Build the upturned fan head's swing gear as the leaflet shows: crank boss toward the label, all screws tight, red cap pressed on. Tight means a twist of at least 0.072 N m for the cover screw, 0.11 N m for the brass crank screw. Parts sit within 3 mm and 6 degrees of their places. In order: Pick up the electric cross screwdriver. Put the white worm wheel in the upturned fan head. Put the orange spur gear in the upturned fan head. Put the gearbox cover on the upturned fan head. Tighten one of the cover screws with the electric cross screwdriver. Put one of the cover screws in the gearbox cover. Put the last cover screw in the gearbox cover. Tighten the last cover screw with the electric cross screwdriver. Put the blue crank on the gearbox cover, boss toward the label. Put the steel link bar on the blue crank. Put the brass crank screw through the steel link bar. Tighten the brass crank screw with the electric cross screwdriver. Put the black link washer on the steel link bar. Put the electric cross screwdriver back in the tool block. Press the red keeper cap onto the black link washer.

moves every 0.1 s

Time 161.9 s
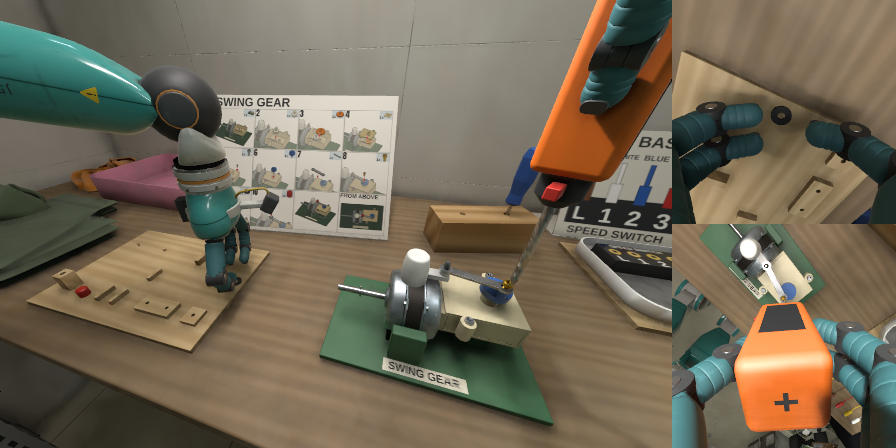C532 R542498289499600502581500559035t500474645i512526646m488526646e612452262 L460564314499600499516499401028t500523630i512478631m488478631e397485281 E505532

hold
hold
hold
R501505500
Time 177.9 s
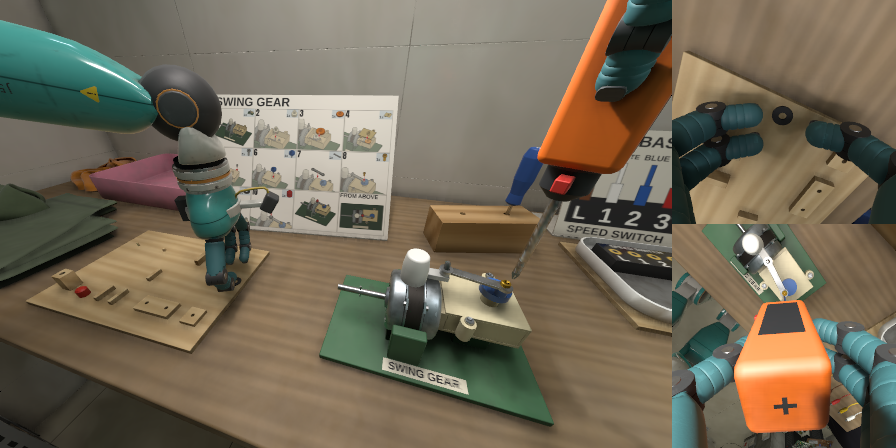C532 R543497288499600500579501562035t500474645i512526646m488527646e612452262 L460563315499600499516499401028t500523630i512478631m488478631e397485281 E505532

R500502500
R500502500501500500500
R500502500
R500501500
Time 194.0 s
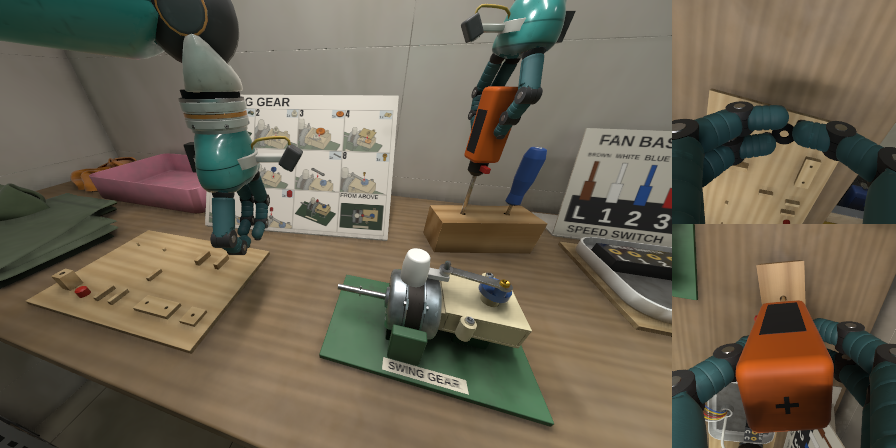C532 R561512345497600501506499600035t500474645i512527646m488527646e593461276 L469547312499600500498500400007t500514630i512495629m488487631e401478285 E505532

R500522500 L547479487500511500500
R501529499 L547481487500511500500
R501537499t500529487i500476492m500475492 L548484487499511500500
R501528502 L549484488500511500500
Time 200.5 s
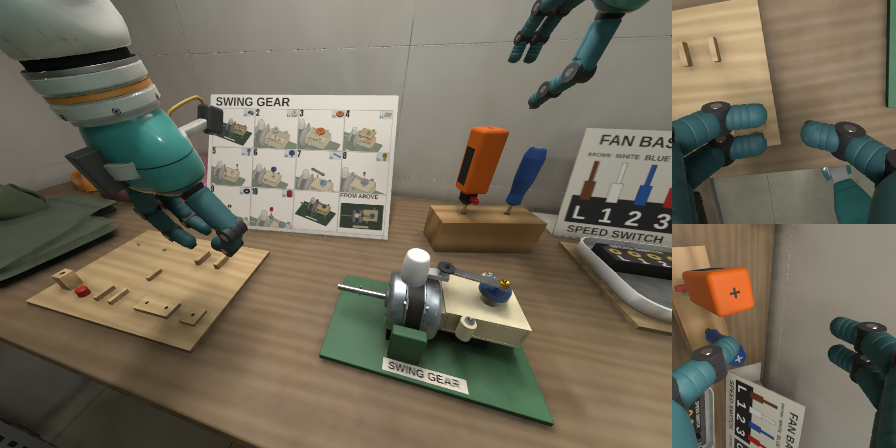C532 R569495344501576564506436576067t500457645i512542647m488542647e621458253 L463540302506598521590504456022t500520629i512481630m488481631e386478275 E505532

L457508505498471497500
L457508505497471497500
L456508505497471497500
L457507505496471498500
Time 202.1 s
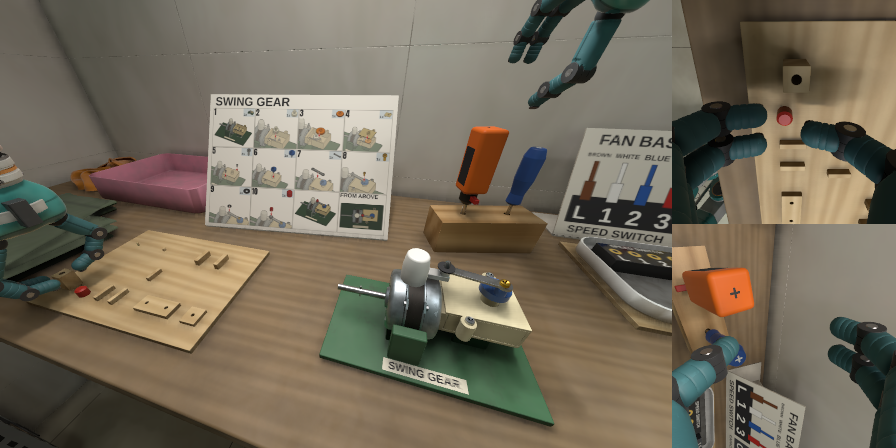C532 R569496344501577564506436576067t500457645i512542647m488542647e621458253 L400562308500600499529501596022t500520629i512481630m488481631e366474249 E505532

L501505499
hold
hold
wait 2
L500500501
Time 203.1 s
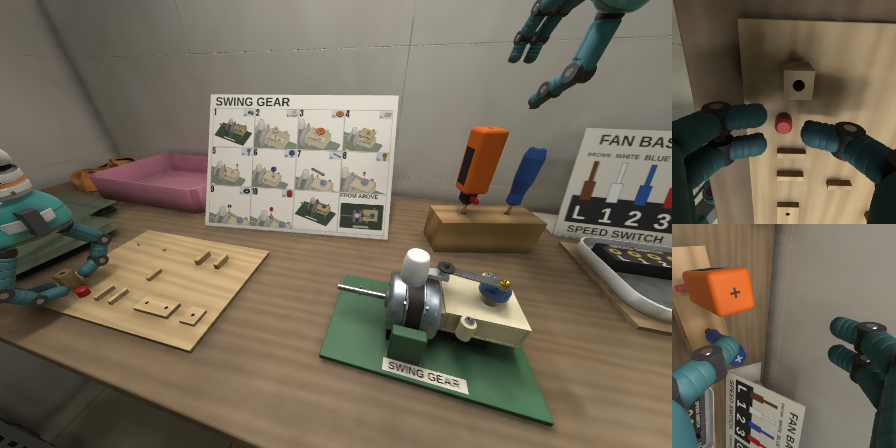C532 R569496344501577564506436576067t500457645i512542647m488542647e621458253 L401565309500600499527501596022t500520629i512481630m488481631e366476250 E505532

L500510500
L500507500
L500504500
hold
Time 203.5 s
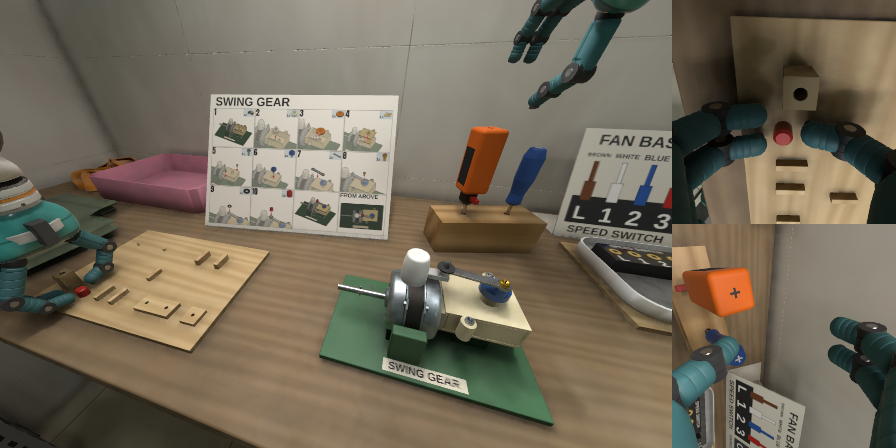C532 R569495344501577564506436576067t500457645i512542647m488542647e621458253 L401568309500600499527501596022t500520629i512481630m488481631e367478251 E505532

hold
hold
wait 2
Lt500494500i500505500m500505500
L500500499
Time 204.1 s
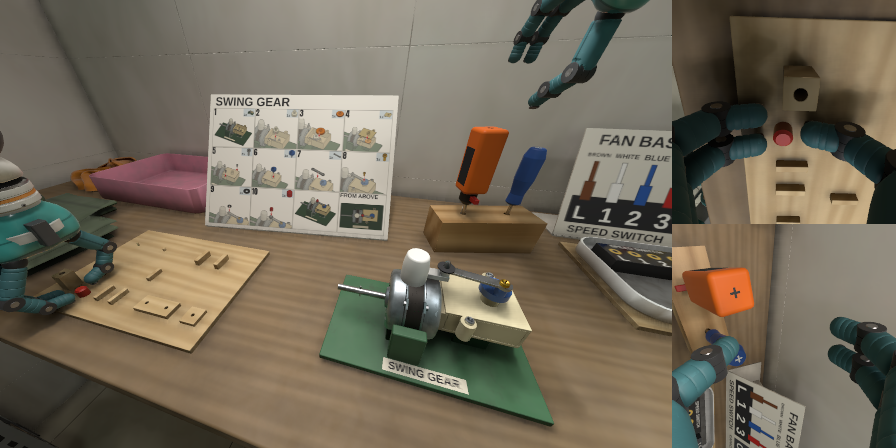C532 R569495344501576564506436576067t500457645i512542647m488542647e621458253 L401568309500600499528501596022t500520629i512481630m488481631e367478251 E505532

Li500505500m500505500
Lt500497500i500505500m500505500
Lt500498500i500505500m500505500
Lt500497500i500505500m500505500
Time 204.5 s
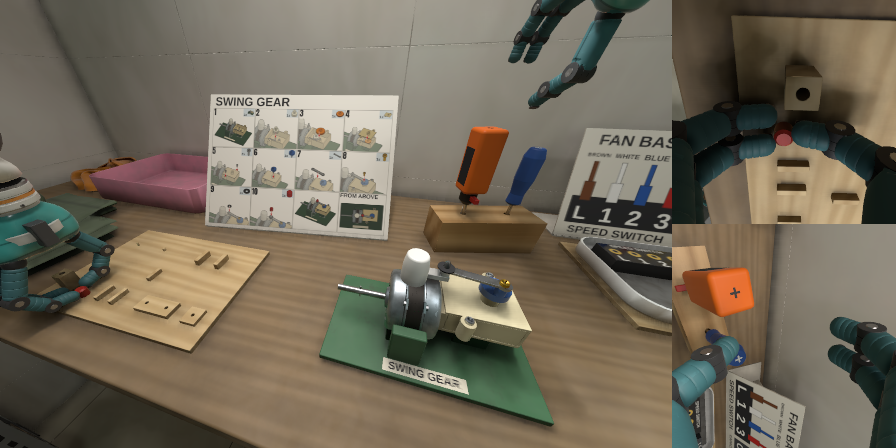C532 R569495344501576564506436576067t500457645i512542647m488542647e621458253 L401568308500600499528501596009t500514630i512488631m488488631e367478250 E505532

Lt500502500i500505500m500499500
Li500505500
Li500505500m500499499
Lt500497499i500500499m500503499
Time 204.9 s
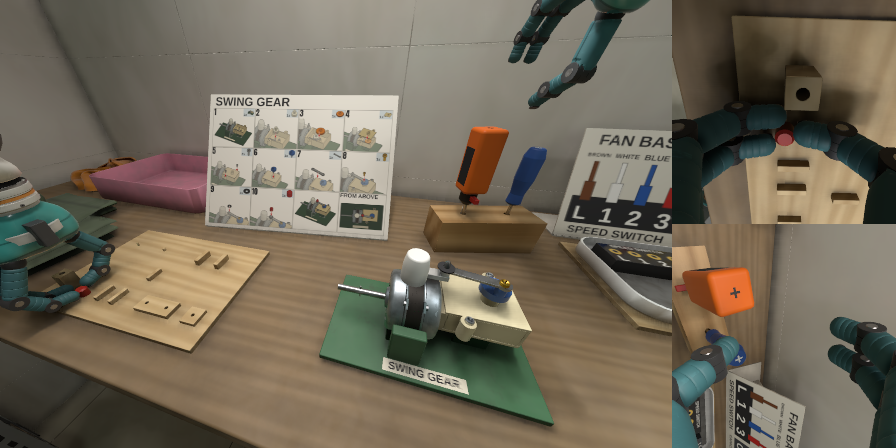C532 R569496344501577564506436576067t500457645i512542647m488542647e621458253 L401568308500600499528501596008t500515630i512494631m488487631e367478250 E505532

L501495500m500504499
L500489500500501500500
L500477500501508501500
L500466499500517501500t500498499
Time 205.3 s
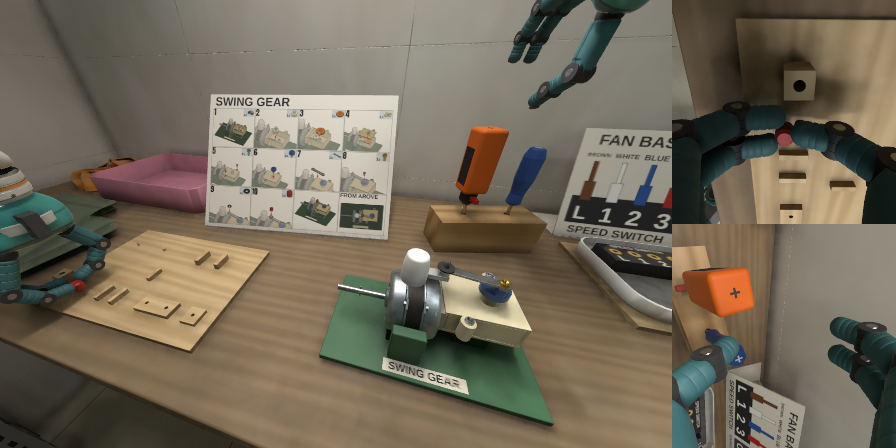C532 R569496344501577564506436576067t500457645i512542647m488542647e621458253 L401563308499600500532501595006t500513629i512493630m488489631e366475250 E505532

L507463499500525500500e498477499
L517468499500530500500
L529477497499531500500
L537485496499530500500
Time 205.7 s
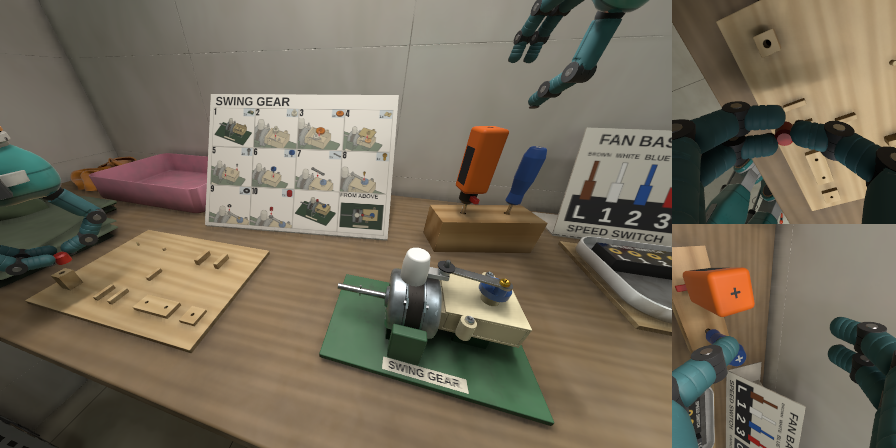C532 R569495344501576564506436576067t500457645i512542647m488542647e621457254 L408549308499600500568501574006t500513629i512493630m488489631e366468250 E505532

L542491496499530500500
L544493495500530500500
L544493495500530500500
L544492495500530500500
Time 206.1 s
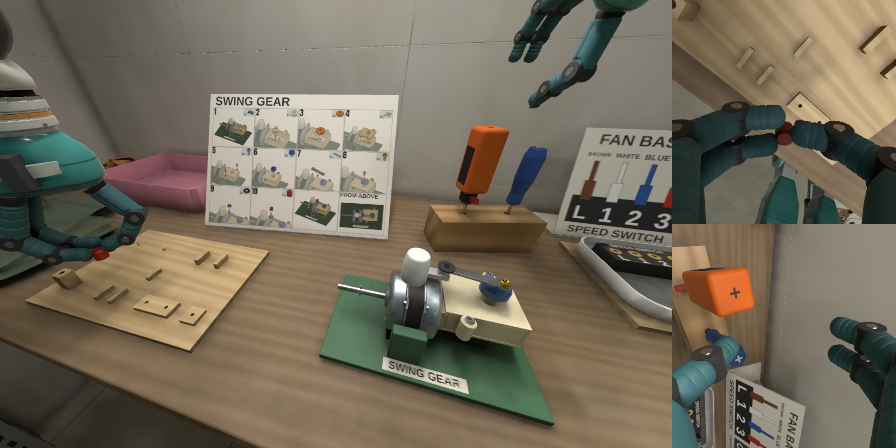C532 R569495344502577564506436576067t500457645i512542647m488542647e621457253 L426546306499600500593501536006t500513629i512493630m488489631e371472258 E505532

L544492495499530500500
L544493495499529500500
L544493495500529500500
L544492495500530499500e526505526
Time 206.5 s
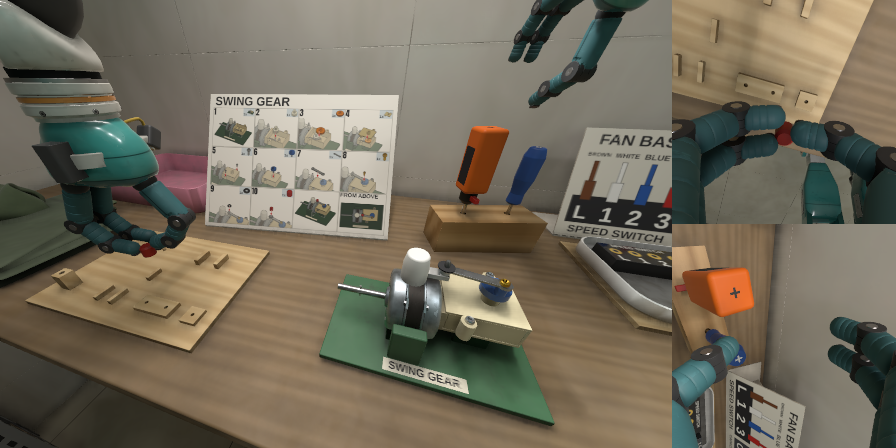C532 R569495344502577564506436576067t500457645i512542647m488542647e621457253 L445542303499600500600501492006t500513629i512493630m488489631e380477269 E505532

L544492495499530499500e529503526
L544493495500530500500
L544493495500529500500
L544493495500529500500
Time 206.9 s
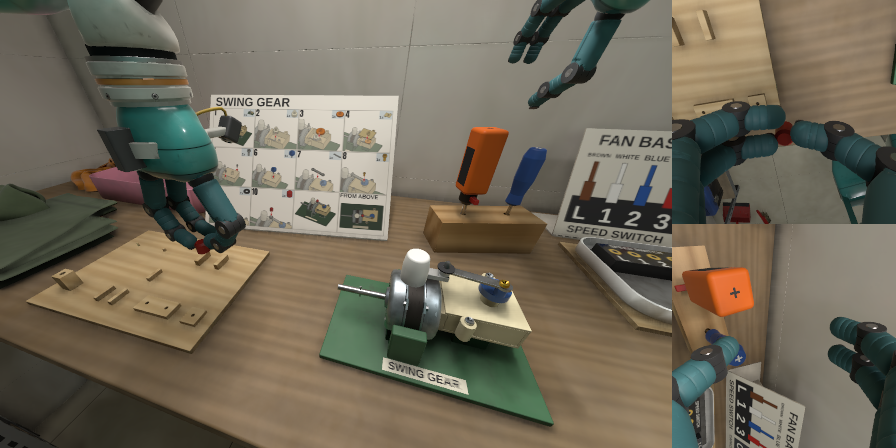C532 R569496344502577564506436576067t500457645i512542647m488542647e621458253 L464539301499600500586501449006t500513629i512493630m488489631e393479280 E505532

L543492496500530500500
L544492496500530500500
L544493495500529500500
L544494495500529500500
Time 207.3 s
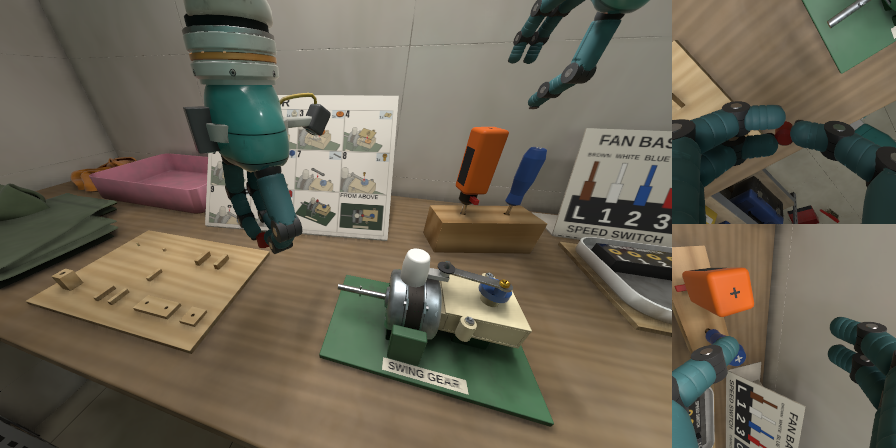C532 R569496344502577564506436576067t500457645i512542647m488542647e621458253 L483536299498600500555501417006t500513629i512493630m488489631e410480289 E505532

L544494495500530500500
L544495495500530500500
L544496495499530500500
L544496495499530499500
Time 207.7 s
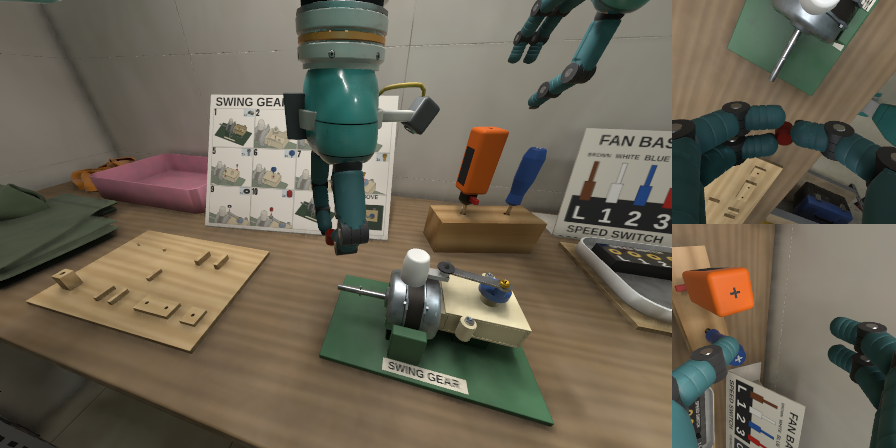C532 R569496344502577564506436576067t500457645i512542647m488542647e621458253 L503534297498600500513500401006t500513629i512493630m488489631e429478294 E505532

L544497495500530499500
L544499495500529500500
L545500495500529500500
L544503495500529499500
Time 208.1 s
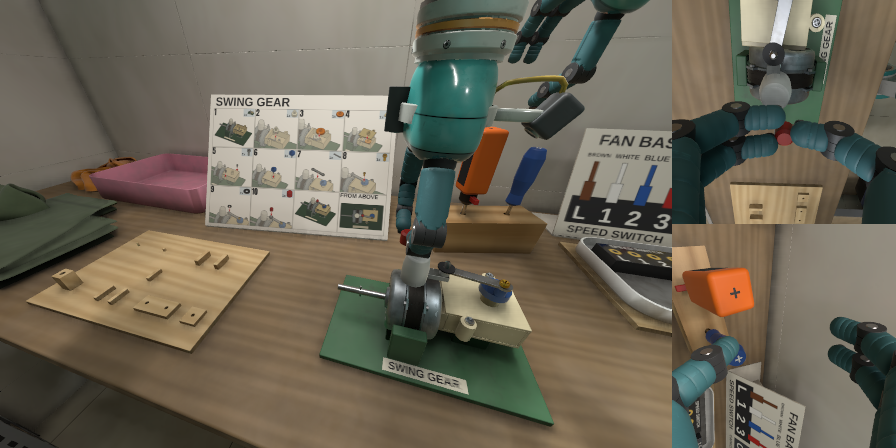C532 R569496344502577564506436576067t500457645i512542647m488542647e621458253 L522533295498600500469499405006t500513629i512493630m488489631e448476295 E505532

L533509496500523499500
L519515498501514499500
L508513499501506500500
hold
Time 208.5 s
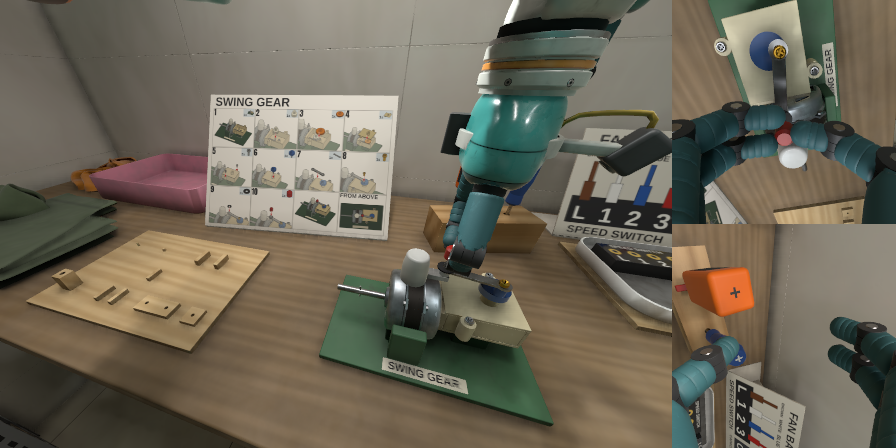C532 R569496344501577564506436576067t500457645i512542647m488542647e621458253 L532538294498600500448499415006t500513629i512493630m488489631e458478293 E505532

hold
L500500500500500499500
L500500500
hold
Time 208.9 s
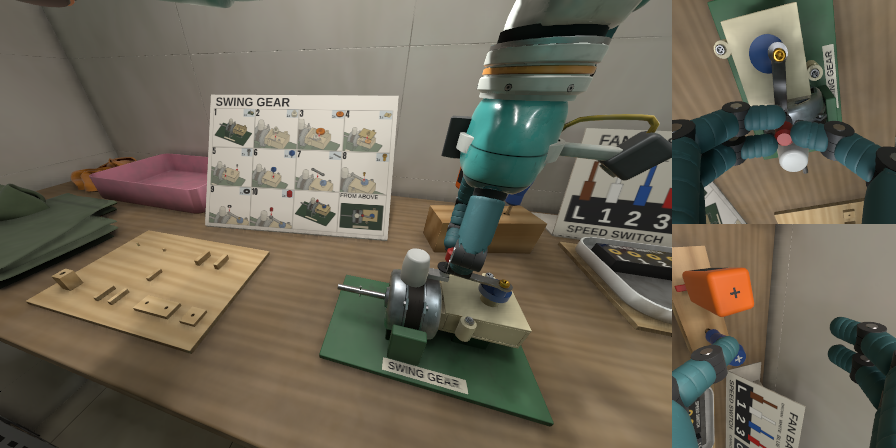C532 R569496344501576564506436576067t500457645i512542647m488542647e621458253 L532538294499600500448500415006t500513629i512493630m488489631e458478293 E505532

hold
L500500501
L499501502
L499503502
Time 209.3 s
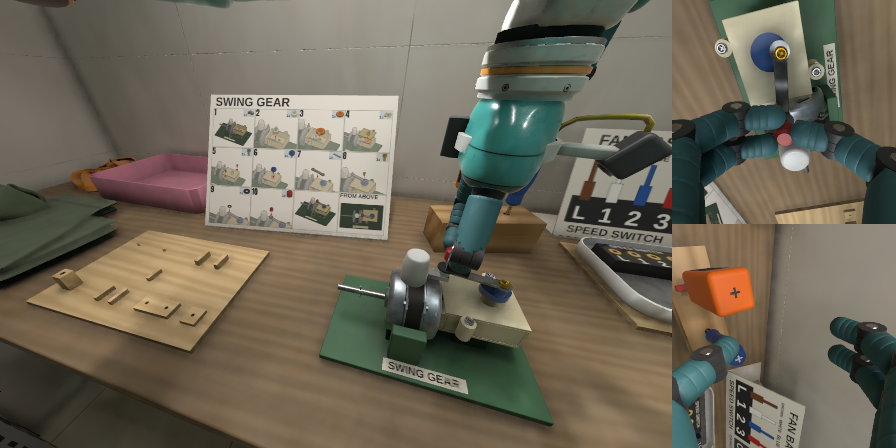C532 R569496344501576564506436576067t500457645i512542647m488542647e621458253 L532539294499600500448500415006t500513629i512493630m488489631e458478293 E505532

L500504501
L500505500i500501500m500503498
L500506500
L500505500
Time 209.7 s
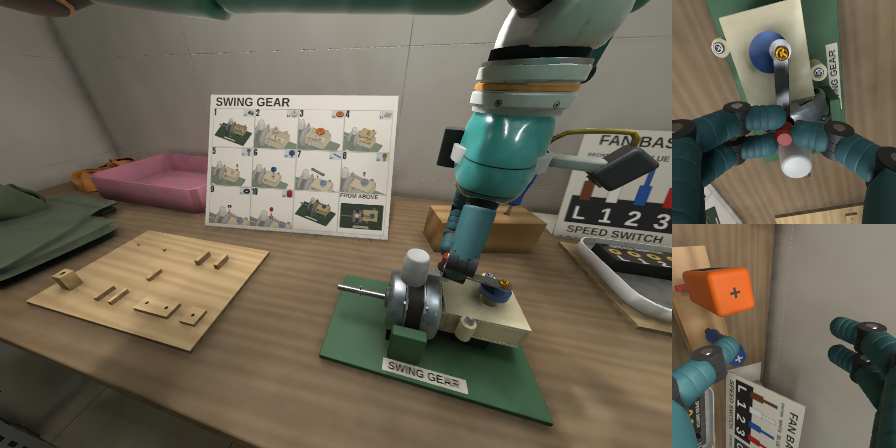C532 R569496344501576564506436576067t500457645i512542647m488542647e621458253 L532541294499600500448500415005t500513629i512493630m488489631e458479293 E505532

L500504500
L500503500
hold
hold
hold
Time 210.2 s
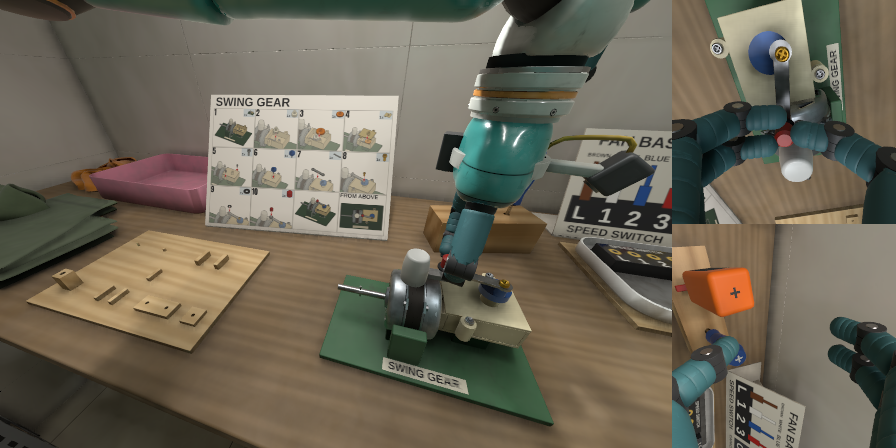C532 R569496344501576564506436576067t500457645i512542647m488542647e621458253 L532542294499600500448500415005t500513629i512493630m488489630e458479293 E505532

hold
hold
L500502500m500504499
Lt500495498i500503499m500507498
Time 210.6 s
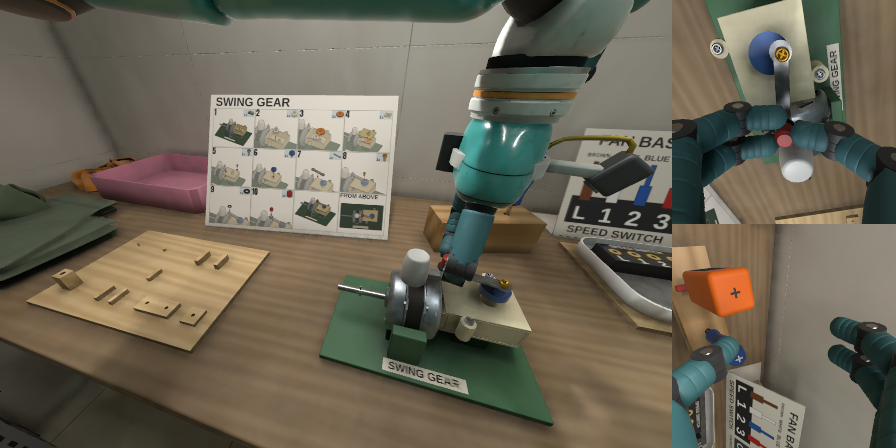C532 R569496344501577564506436576067t500457645i512542647m488542647e621458253 L532542294499600500448500415005t500513629i512493630m488489630e458480293 E505532

L500503500t500491496i500506497m500509496
Lt500490495m500510495
L500504500
Li500502499m500511495
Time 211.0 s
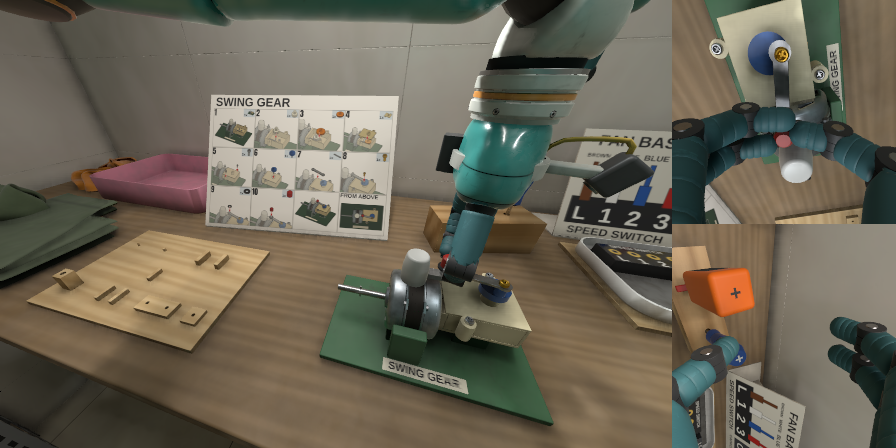C532 R569496344501576564506436576067t500457645i512542647m488542647e621458253 L532542294499600500448500415002t500512629i512499627m488488630e458480293 E505532

L500505500
hold
L500505500
L500506500
hold
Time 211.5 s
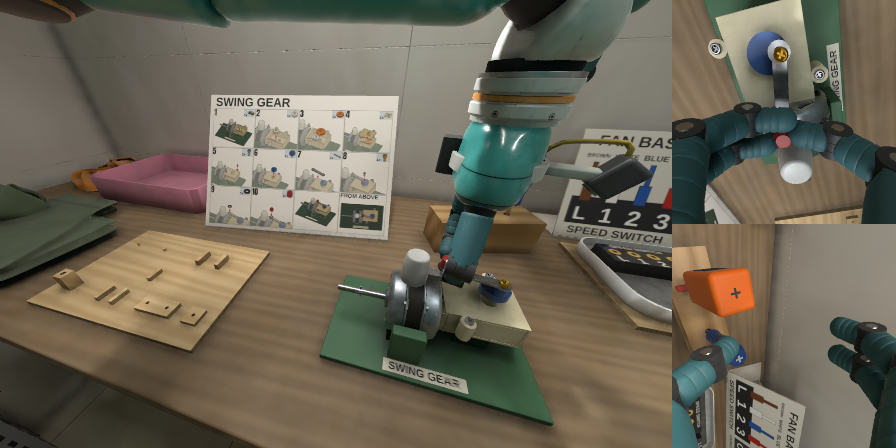C532 R569496344501576564506436576067t500457645i512542647m488542647e621458254 L532542294499600501448500415001t500512629i512500627m488488630e458480293 E505532

L500507501
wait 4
L500505501
L501502501
L501499501
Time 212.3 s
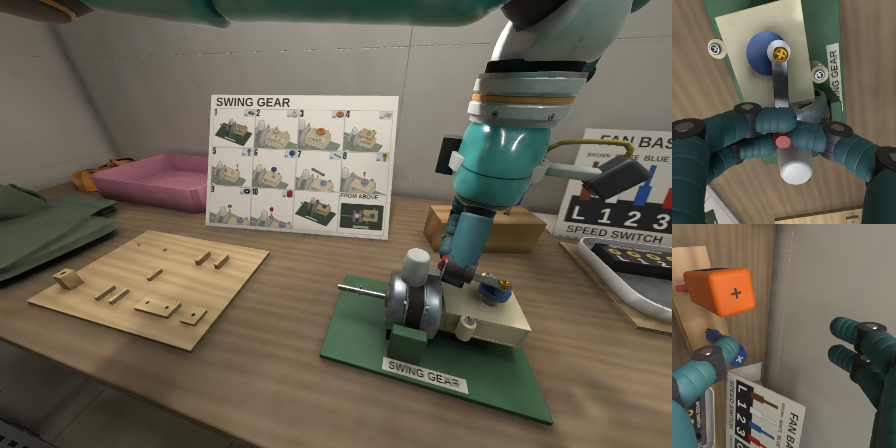C532 R569496344501577564506436576067t500457645i512542647m488542647e621458254 L532542294499600500448500415001t500512629i512500627m488488630e458480293 E505532

L501496501
L501494500
hold
Lt500489494i500502499m500514492
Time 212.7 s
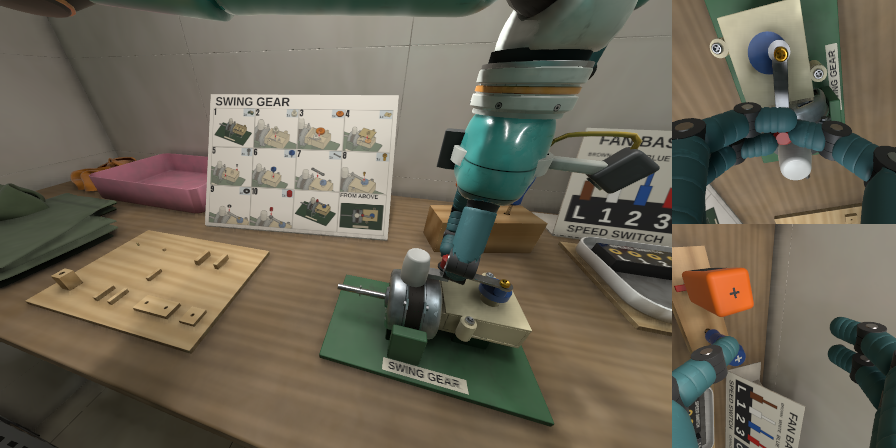C532 R569495344501576564506436576067t500457645i512542647m488542647e621457253 L532541294499600500448500415001t500512630i512500627m488488632e458479293 E505532

L500499501
hold
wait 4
L500500500
hold
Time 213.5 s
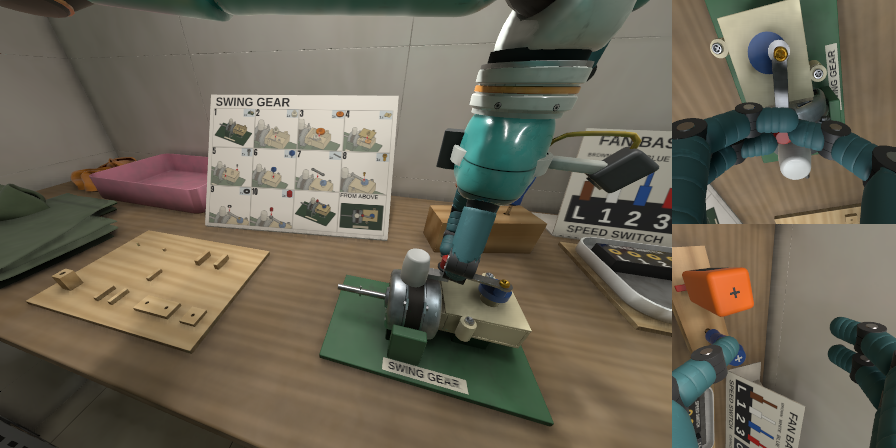C532 R569495344501576564506436576067t500457645i512542647m488542647e621458253 L532541294499600500448500415000t500511631i512501626m488488632e458479293 E505532

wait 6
Lt500492496i500501500m500511494
Lt500498499m500503499
Lt500501500i500499500m500499500
Lt500503500i500497500m500497500
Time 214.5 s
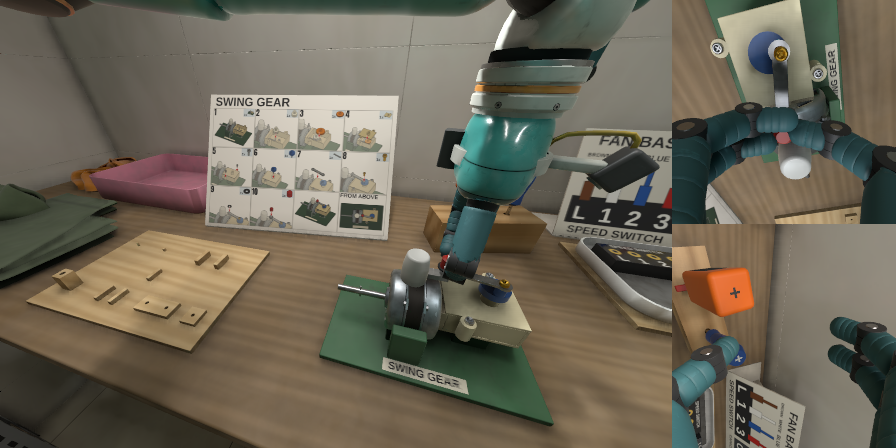C532 R569496344501576564506436576067t500457645i512542647m488542647e621458253 L532541294499600500448500415001t500512631i512500627m488488633e458479293 E505532

Lt500504500i500496500m500496500
Lt500505500i500495500m500495500
Lt500502499i500492501m500499499
Lt500500499i500491503m500501499
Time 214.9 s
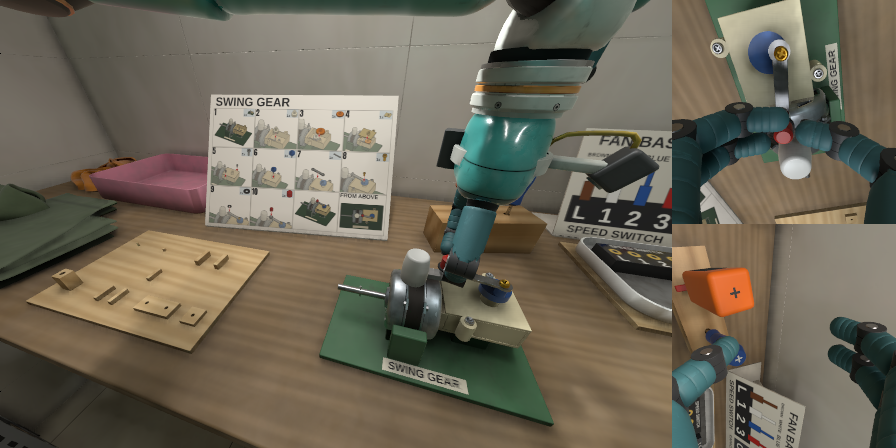C532 R569496344501576564506436576067t500457645i512542647m488542647e621458253 L532541294499600500448500415011t500516630i512493627m488484632e458479293 E505532

Lt500498499m500503499
Li500495503m500502499
hold
Lm500501499
hold
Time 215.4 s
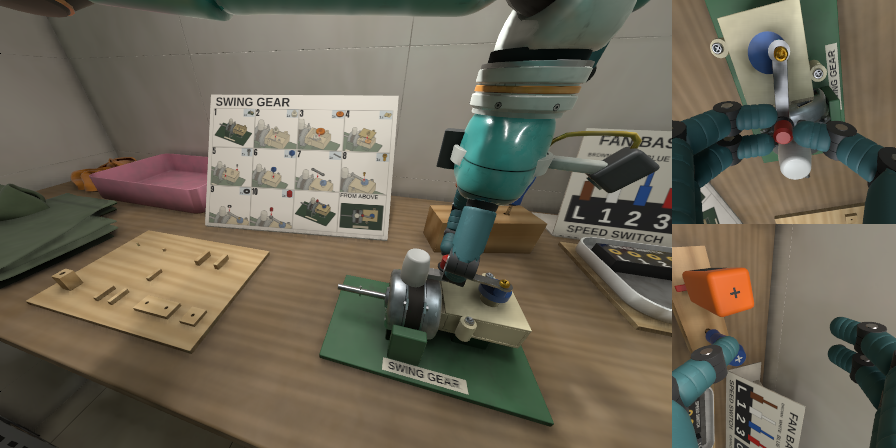C532 R569496344501576564506436576067t500457645i512542647m488542647e621458253 L532541294499600500448500415011t500515630i512487630m488486631e458479293 E505532

hold
hold
hold
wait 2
L500494500500499500500
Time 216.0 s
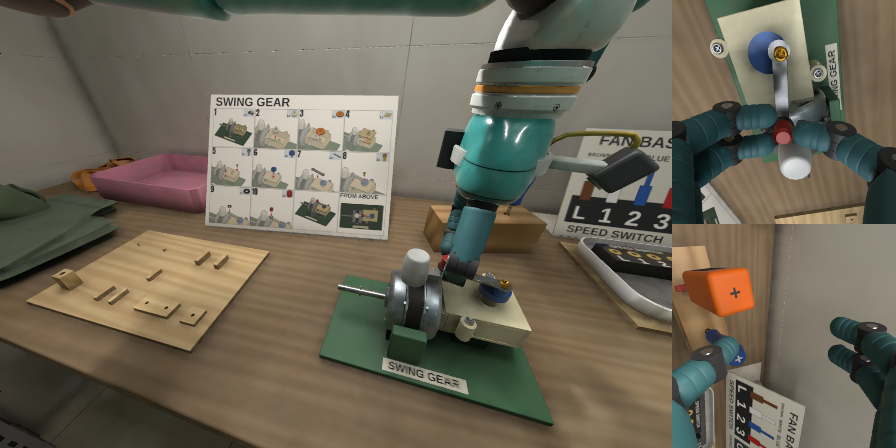C532 R569496344501576564506436576067t500457645i512542647m488542647e621458253 L532541294499600500448500415011t500515630i512487631m488486631e458479293 E505532

L500486501500497500500
L497475501503488499500
L491470501505477497500
L480473504505471496500
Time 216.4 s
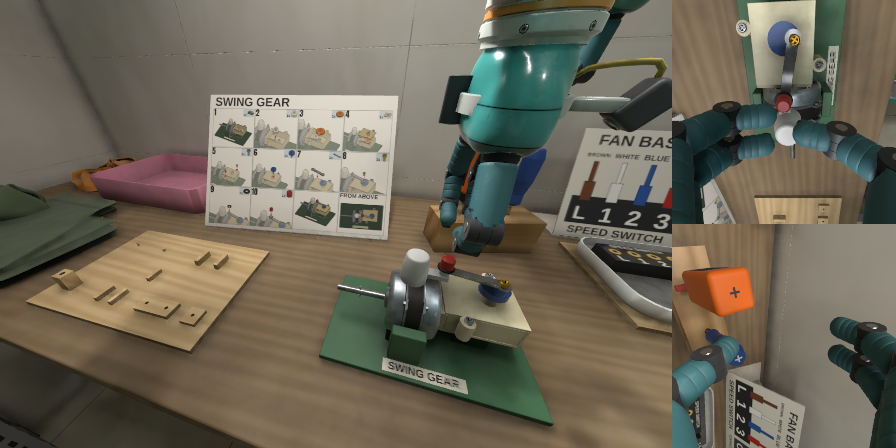C532 R569495344501576564506436576067t500457645i512542647m488542647e621458253 L529530295501600505469506405011t500515630i512487631m488486631e455474294 E505532

L469480507505469496500
L463485508505469495500
L463487508505469494500
L463487508504469493500
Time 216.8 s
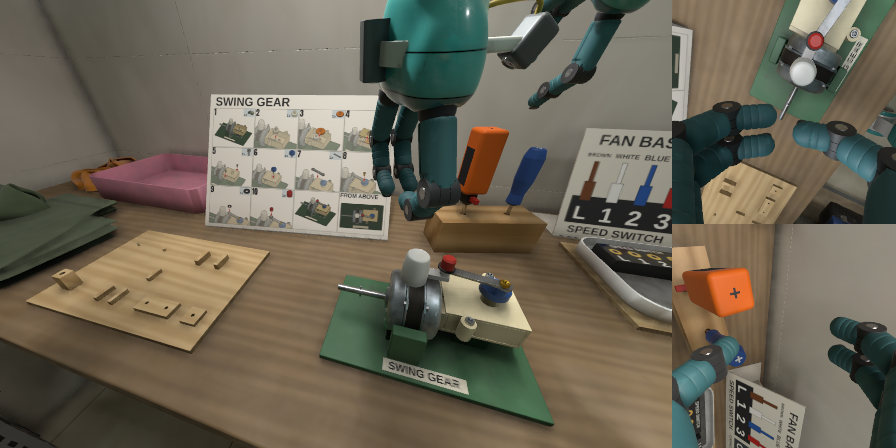C532 R569496344501576564506436576067t500457645i512542647m488542647e621458253 L514523298505599515516514402011t500515630i512487631m488486631e439471296 E505532

L462487508504470493500
L462487508504470492500
L462487508503470492500
L462487508503470491500e459502489
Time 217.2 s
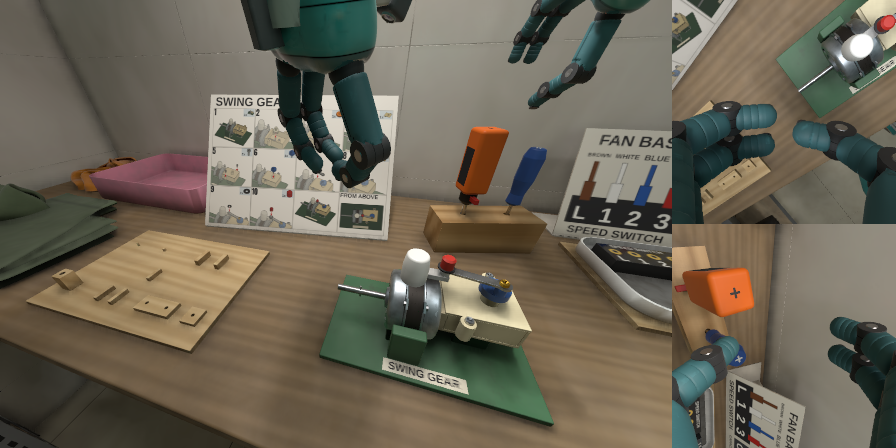C532 R569496344501576564506436576067t500457645i512542647m488542647e621458253 L499518302509597523554515417011t500515630i512487631m488486631e420470293 E505532

L462487509503470490500
L462488509503471489500
L464488508502472489500
L471490506502478491500
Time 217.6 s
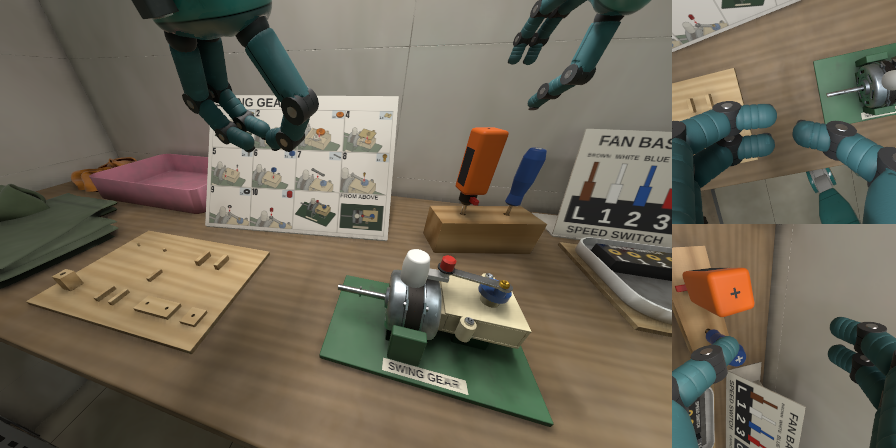C532 R569496344501577564506436576067t500457645i512542647m488542647e621458253 L481512306513594532588504453011t500515630i512487631m488486631e402471287 E505532

L480493504501485494500
L490497502500492497500
hold
hold
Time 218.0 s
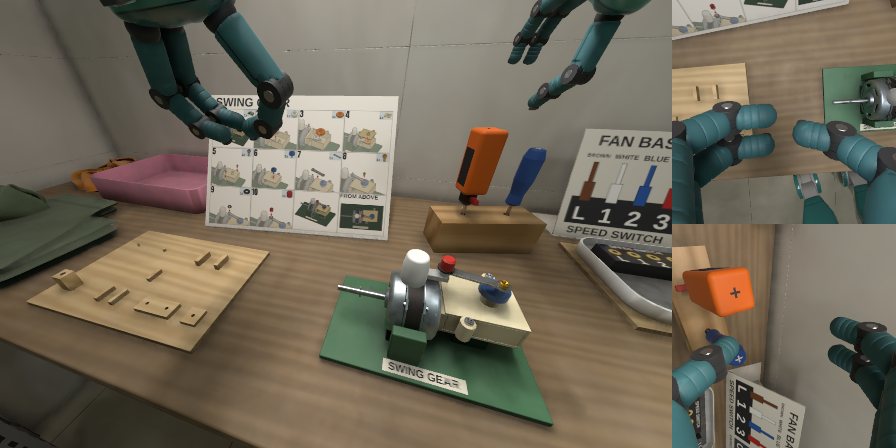C532 R569496344501577564506436576067t500457645i512542647m488542647e621458253 L478511307513593534592501462011t500515630i512487631m488486631e396470283 E505532

hold
hold
hold
hold
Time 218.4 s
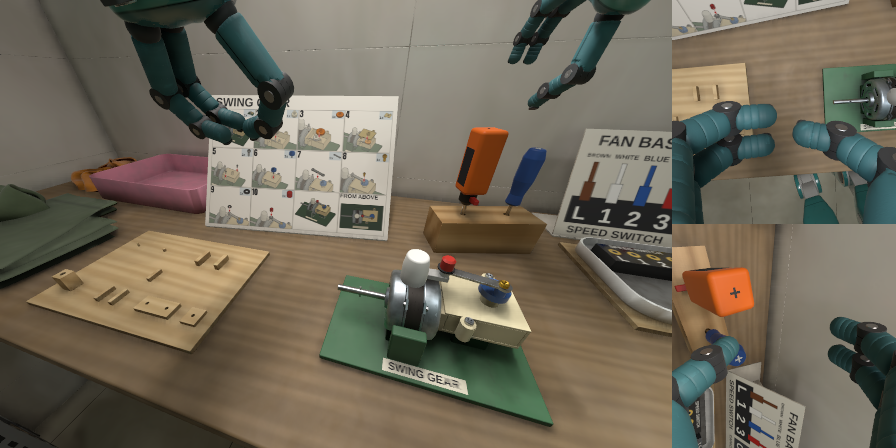C532 R569496344501576564506436576067t500457645i512542647m488542647e621458253 L478511307513593534592501462011t500515630i512487631m488486631e397470283 E505532

hold
hold
hold
hold
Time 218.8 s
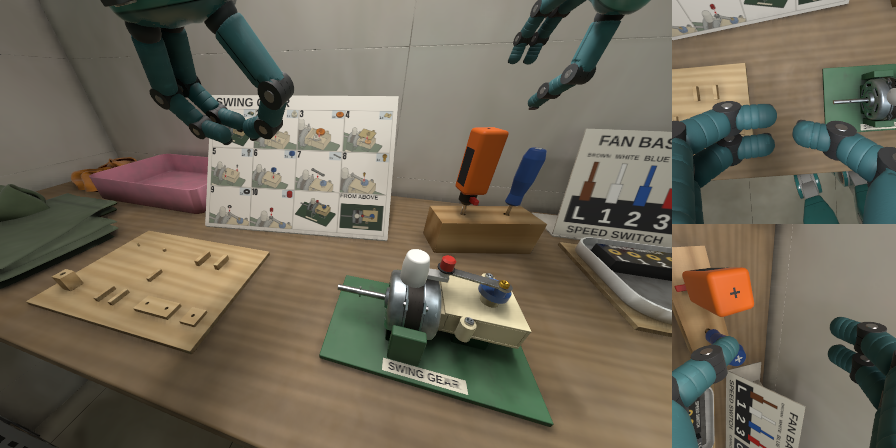C532 R569496344501576564506436576067t500457645i512542647m488542647e621458253 L478511307513593534592501462011t500515630i512487631m488486631e396470283 E505532

done
